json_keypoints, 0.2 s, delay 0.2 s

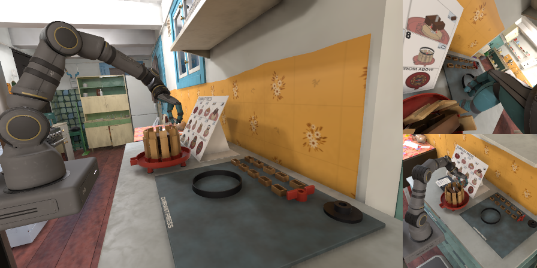R 491 119 184, 1 -9 -100, 55 -83 8, 18, tips 12 24 104, 18 54 105, 4 54 105. Base. Camera 357 -641 282, 29 93 -20, 95 -31 -8
{"arm": {"points": [490.5, 129.4, 303.6, 480.8, 134.6, 182.6, 501.5, 103.2, 185.5], "thumb": [12.4, 24.0, 104.2], "index": [18.2, 54.4, 105.2], "middle": [3.5, 54.4, 105.2]}, "base": [0.0, 0.0, 0.000]}

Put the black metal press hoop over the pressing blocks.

{"arm": {"points": [544.5, 19.3, 277.8, 531.7, 23.7, 157.1, 562.9, 2.1, 159.0], "thumb": [12.2, 23.8, 104.3], "index": [18.2, 54.5, 105.2], "middle": [3.6, 54.2, 105.2]}, "base": [0.0, 0.1, 0.000]}
